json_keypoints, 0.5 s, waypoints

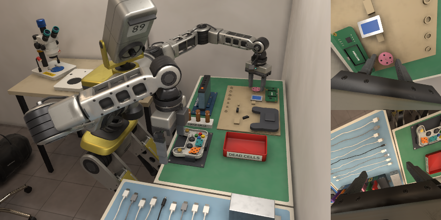R 354 -317 247, 0 0 -100, 0 100 0, 110. L 471 436 29, 0 0 -100, -90 44 0, 53. Base. Camera 607 -848 738, -37 75 -54, 92 39 -9
{"right": {"points": [353.8, -317.2, 367.1, 353.8, -382.2, 247.1, 353.8, -252.2, 247.1]}, "left": {"points": [471.3, 436.3, 148.9, 437.8, 452.0, 29.0, 503.8, 419.9, 28.8]}, "base": [0.0, 0.0, 0.000]}

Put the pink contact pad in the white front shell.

{"right": {"points": [353.6, -317.5, 367.0, 353.6, -382.5, 247.0, 353.7, -252.5, 247.0]}, "left": {"points": [471.2, 435.3, 146.3, 442.3, 448.9, 26.4, 499.3, 421.1, 26.3]}}
